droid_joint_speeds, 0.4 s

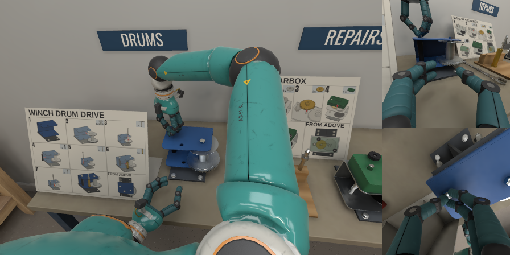R joints 112 46 -101 74 -68 73 -2, 564 -134 144, -1 1 -100, -66 -75 0, 0, tips 0 -5 141, 12 11 145, -12 6 146. L joints 17 14 -58 112 -58 -31 155, 378 -124 74, 79 -61 0, -61 -79 0, 38, tips 0 28 145, 12 -27 147, -12 -27 146. Torso joints 463. Base. Camera -11 -182 648, 75 -4 -66, -10 -99 -6

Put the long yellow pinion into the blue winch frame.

[0.05, -0.02, -0.07, -0.03, 0.05, -0.02, 0.83, 1.00, 0.000, 0.003, -0.002, 0.000, 0.000, 0.000, 0.000, 0.000, 0.000, 0.00, 0.00, 0.00, 0.00, 0.00, 0.00, 0.00, 0.70, 0.000, 0.000, 0.000, 0.000, 0.000, 0.000, 0.000, 0.000, 0.000, 0.000, 0.000, 0.000, 0.000]
